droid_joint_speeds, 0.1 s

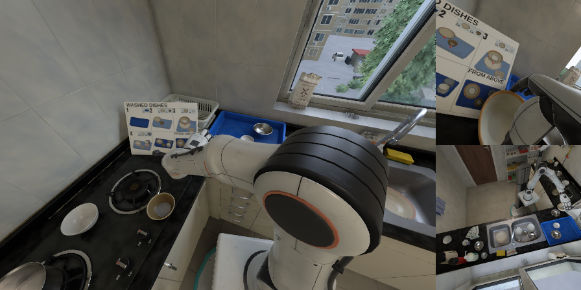R joints -54 9 124 -98 56 118, 526 352 901, 38 8 -92, 91 -24 35, 136, tips 30 -43 163, 30 151 173, 5 171 159, -21 176 162, -52 171 125. Torso joints 411. Base. Camera 21 169 1480, 70 9 -71, 13 -99 0

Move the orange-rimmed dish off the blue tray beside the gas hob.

[0.04, -0.05, 0.24, -0.52, -0.10, 0.40, 0.00, 0.000, 0.000, 0.000, 0.000, 0.000, 0.000, 0.000, 0.000, 0.000, 0.000, 0.000, 0.000, 0.000, 0.000, 0.000, 0.000, 0.000, 0.000, 0.00]
